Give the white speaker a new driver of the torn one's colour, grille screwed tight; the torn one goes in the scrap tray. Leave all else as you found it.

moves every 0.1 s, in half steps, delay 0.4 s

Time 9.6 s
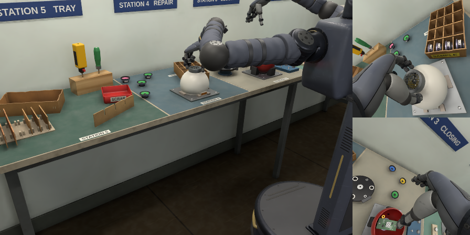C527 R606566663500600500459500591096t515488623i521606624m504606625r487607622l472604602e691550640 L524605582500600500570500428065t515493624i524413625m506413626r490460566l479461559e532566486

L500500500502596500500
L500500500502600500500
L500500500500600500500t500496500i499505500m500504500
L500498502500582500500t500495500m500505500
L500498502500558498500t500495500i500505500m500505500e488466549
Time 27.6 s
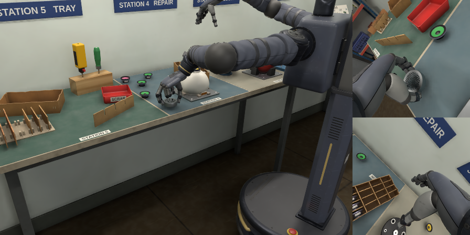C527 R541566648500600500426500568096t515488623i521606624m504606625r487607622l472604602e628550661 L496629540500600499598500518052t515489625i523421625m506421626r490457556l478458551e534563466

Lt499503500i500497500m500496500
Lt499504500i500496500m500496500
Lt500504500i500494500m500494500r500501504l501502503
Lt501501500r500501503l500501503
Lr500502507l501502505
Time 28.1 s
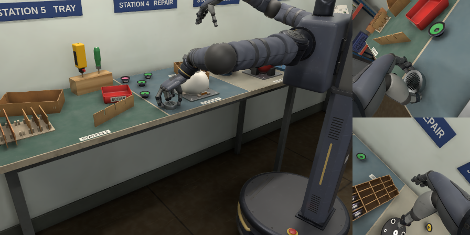C527 R541566648500600500426500568096t515488623i521606624m504606625r487607622l472604602e628550661 L495631540500600500598500519057t515491625i524419625m506419626r490457556l478458551e534563467

Lr500501504l500501503
hold
Lr500500502l500500502
hold
Lr500500502
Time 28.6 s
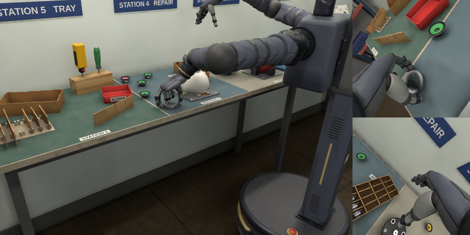C527 R541566648500600500426500568096t515488623i521606624m504606625r487607622l472604602e628550661 L495631540500600500598500519066t515494625i524413625m506412626r490459561l479460555e534563467

Rr500499500 Lr500500502l500500502
Ri501500500m501500500r500480501l501492504
Ri502500500m502500500r501448487l503463506
Ri502500500r502438457l507439486 Lr500500501l501501501
Rr502459447l506447460
Rr502486461l505474456
Rr501499487l501496474
Rr500500498
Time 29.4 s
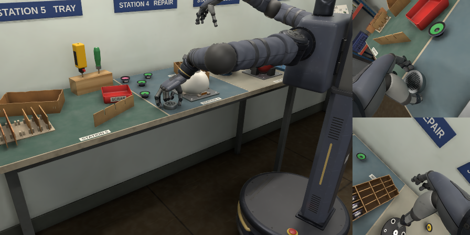C527 R541566648500600500426500568096t515488623i522605624m505606625r488581621l473591608e628550661 L495631540500600500598500519066t515494625i524413625m506412626r490459565l478460559e534563467

R502500502t500504501i500493501m500496500r500500497l500501495 L500498500
R507506509t500512501i500485501m500488500 L500486500
R517514519i501486501m500488500l500500497 L502470500
R529524534t500513500i501489500m500488500 L502448502500506500500
R540534549t500510500i500496500m500489500 L500428502500512500500
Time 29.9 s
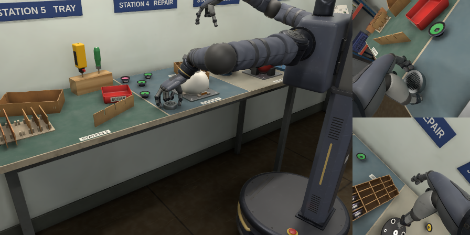C527 R541566648500600500426500568096t515488623i523606624m506606625r490540569l479539564e628550661 L495631540500600500598500519066t515494625i524413625m506412626r490460566l479461560e534563467

R549544562t500506500i500496500m500495500 L500408500500518500500t500495500i500502500m500503499r500500499l500500499
R555548566t500502500i500501500m501500500 L504396502500520500500t500498500m500502500r499500500
R557550569t500509500i500496500m500497500r500500499l500500499 L511394515500522500500t500494500i500503500m500503500r500500499
R557550571500498500500t500502500i500498500m500497500r500501500l501500500e574530532 L522402532500522500500t500501500i500501500m500501500r500500501
R557550571t500509500i500495500m500495500r500501499l500500499e578528528 L536426555500522500500e479464533
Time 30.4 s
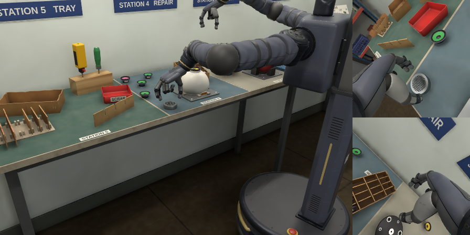C527 R547571655500600500426500567069t515504624i524588626m506590625r490540566l479539560e634554667 L495620540500600500599500514066t515494625i524413625m506412626r490460566l479461560e536563464

R557548571t500497500i500501500m500499500r500500501l500500501e575530522 L551452574500522500500e472450546
R557548571i500501500e573528518 L560476585500522500500m500499500e470448556
R557552571m500501500 L561494589500522500500
R557550569 L561500591500520500500
R557550569l500500499 L561502589500520498500
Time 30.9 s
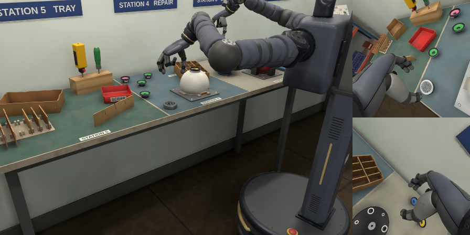C527 R562585674500600500426500567058t515511624i524584626m506585625r490540565l479539559e654564677 L500595546500600500600500494060t515491625i523415625m506415625r490460566l479461559e535559465

R557550569 L558508581500522498500
R557548569 L549514568502522500500e485476561
R555552566500498500500 L531524542502518500500
R551556562 L513526517500514500500
R542558551 L502518504
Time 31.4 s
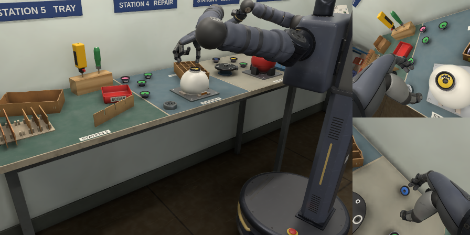C527 R577598693500600500426500567061t515509624i524585626m506585625r490540566l479539560e674572680 L516592570500600499597500474062t515492625i523415625m506415625r490460566l479461559e527547484

R531556538
R518548523
R507534509 L500500498
R502518500
hold
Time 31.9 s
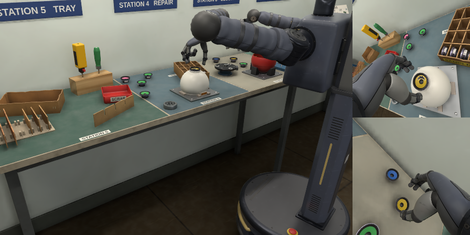C527 R591613710500600500425500566061t515508624i524585626m506585625r490540566l478539559e688577678 L524597580500600499592500460062t515492625i523415625m506415625r490460566l479461559e524545493

hold
hold
R500508500e498494502 L502506504
R498516498 L502514506
R498522498 L500524506
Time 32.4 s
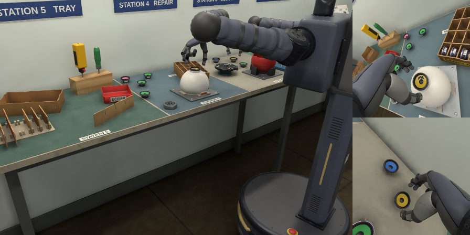C527 R593621713500600500425500566061t515508624i524585626m506585625r490540566l478539559e690579678 L524597580500600499592500461062t515492625i523415625m506415625r490460566l479461559e524545492

R500528498 L500528506502502500500
R500524498 L502524504
R500518498 L502518500
R500510500
hold
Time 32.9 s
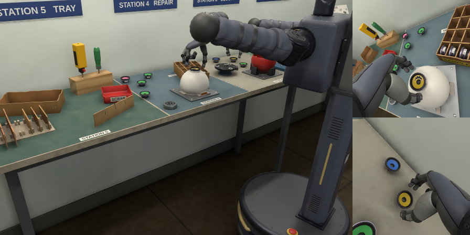C527 R593625713500600500425500566061t515508624i524585626m506585625r490540566l478539559e690579678 L524601581500600499592500461062t515492625i523415625m506415625r490460566l479461559e524546494

L500500500
Rt500504500i500496500m500496500 Lt500496500i500504500m500504500
Rt500505500m500495500 Li500505500m500505500
Rt500505500i500496500m500495500 Lt500496500i500505500m500505500
Rt500505500i500495500m500495500 Lt500496500i500505500m500505500
Rt500504500i500495500m500495500 Lt500496500i500505500m500505500
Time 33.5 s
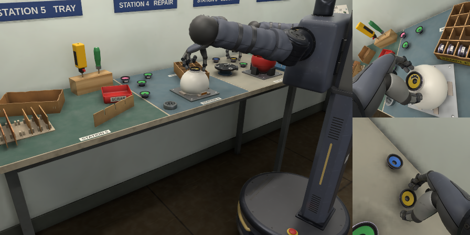C527 R593628713500600500425500566061t515508624i524585626m506585625r490540566l478539559e690581677 L524604582500600500592500460062t515492625i523415625m506415625r490460566l479461559e523548494

Rt500504500i500495500m500495500 Lt500496500i500505500m500505500
Rt500504500i500494500m500495500 Lt500496500i500505500m500505500
Rt500499500i500494500m500500499 Lt500496500i500501500m500500499
Rt500503499i500498499m500498499 Lt500495499i500502499m500502499r500500499
Rt500510499i499497499m500496499r500501498l501500498 Lt501490499i500505499m500505499r500500497l500499498
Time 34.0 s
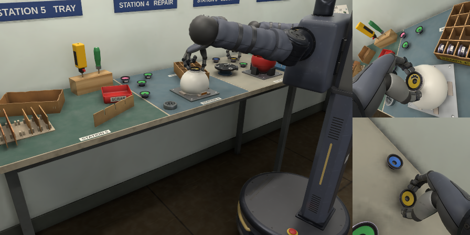C527 R593628713500600500425500566047t515515624i524578626m506577625r490540566l478539559e690581678 L524604582500600500592500460048t515486625i523423626m506422625r490460566l479461559e523548494

Rt501517498i499495499m500493499r500500497 Lt501486498i499508499m500508499l501500497
Ri499494499r500500497l501501497 Lr500500497l501500497
Rt501515498i499492499m500492498r500500497 Lt501485498i499509499m500509498r500500497l501499498
Rr500500497l501500498 Lr500500497l500500498
Rr500500497l500500498 Lr500500497l500500498
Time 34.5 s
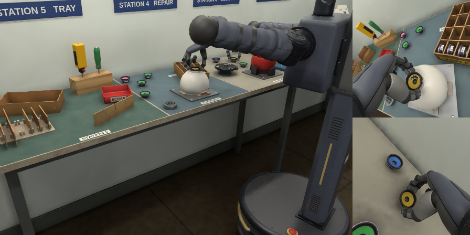C527 R593628713500600500425500566044t515515624i524575625m506575625r490540566l479539559e690581678 L524604582500600500592500460044t515483624i524425625m506424625r490460565l479461559e523548494

Rr500500497l500500498 Lt501485497r500500497l500500498
hold
R500498498r500501497l500501498 L500498500m500508498r500499497l500499498
R500486498 L500490500
R500468500500498500500 L500478500
